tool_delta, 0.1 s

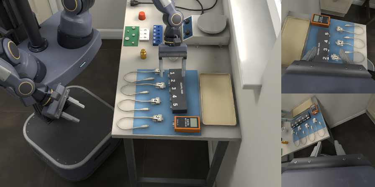R -261 1019 666, 66 75 -1, -29 24 -93, 44. L 93 1081 890, -1 81 -59, -100 -3 -2, 79. Base. Camera 1189, -3 81 59, 100 3 0

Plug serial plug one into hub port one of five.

R520460530505496494500 L489482505502499503500 B500500500
